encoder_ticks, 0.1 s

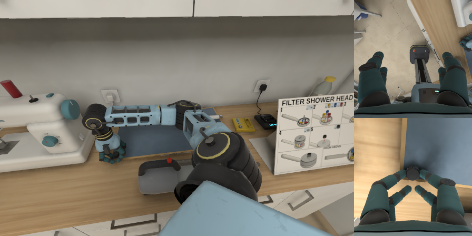R joints 53 54 -55 102 -109 98 -4, 476 -273 25, 0 0 -100, -73 -69 0, 23, tips 19 -20 131, 19 19 131, -19 11 129, -19 -11 129. L joints 139 5 -128 34 -38 115 -66, 518 147 431, 0 0 -100, 0 -100 0, 112, tips 19 66 131, 19 -66 131, -19 -66 131, -19 66 131. Torso joints 721. Base. Head -64 40. Camera 91 -78 531, 33 -69 -64, -90 -44 0
2656,2665,1423,3203,805,3159,2005,23,19,-20,131,19,19,131,-19,11,129,-19,-11,129,3628,2109,591,2441,1613,3354,1295,112,19,66,131,19,-66,131,-19,-66,131,-19,66,131,721,0,0,2048,1320,2501

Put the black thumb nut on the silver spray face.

2656,2665,1423,3203,805,3159,2005,6,19,-9,127,19,0,124,-19,-2,123,-19,3,123,3628,2109,591,2440,1613,3354,1295,112,19,66,131,19,-66,131,-19,-66,131,-19,66,131,721,0,0,2048,1321,2501
